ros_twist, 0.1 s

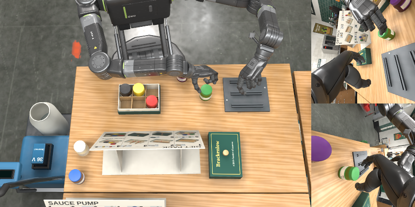R 494 231 106, 45 24 -86, -46 89 0, 60, tips 15 9 124, 24 84 125, 6 84 126, -10 40 66, -21 39 59. L 560 399 169, 46 16 -87, -34 94 -1, 60, tips 15 -9 124, 24 -84 126, 6 -84 125, -10 -40 66, -21 -39 59. Base. Camera 1119 -21 1530, -38 1 -93, 16 99 -5

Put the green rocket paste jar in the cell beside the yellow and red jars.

right_twist: {linear: {x: 0.002, y: 0.006, z: -0.029}, angular: {x: 0.00, y: -0.04, z: 0.04}}
right_gripper: {position: 0.060}
right_thumb: {thumb_x: 0.000, thumb_y: 0.000, thumb_z: 0.000}
right_index: {index_x: 0.000, index_y: 0.000, index_z: 0.000}
right_middle: {middle_x: 0.000, middle_y: 0.000, middle_z: 0.000}
right_ring: {ring_x: 0.000, ring_y: 0.000, ring_z: 0.000}
right_little: {little_x: 0.000, little_y: 0.000, little_z: 0.000}
left_twist: {linear: {x: 0.000, y: 0.000, z: 0.000}, angular: {x: 0.00, y: 0.00, z: 0.00}}
left_gripper: {position: 0.060}
left_thumb: {thumb_x: 0.000, thumb_y: 0.000, thumb_z: 0.000}
left_index: {index_x: 0.000, index_y: 0.000, index_z: 0.000}
left_middle: {middle_x: 0.000, middle_y: 0.000, middle_z: 0.000}
left_ring: {ring_x: 0.000, ring_y: 0.000, ring_z: 0.000}
left_little: {little_x: 0.000, little_y: 0.000, little_z: 0.000}
cmd_vel: {linear: {x: 0.000, y: 0.000}, angular: {z: 0.00}}
